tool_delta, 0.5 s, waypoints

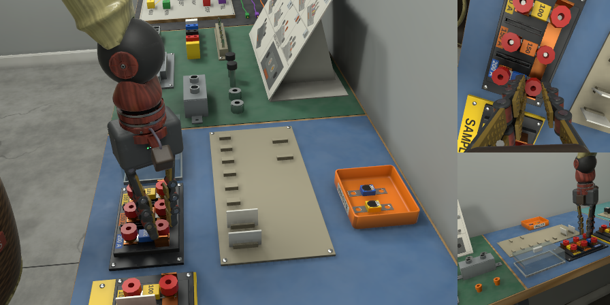R -130 523 575, 1 100 0, 89 -1 45, 23. Camera 583, -2 57 82, 100 4 0

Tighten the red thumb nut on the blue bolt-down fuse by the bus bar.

R500501500500500637496
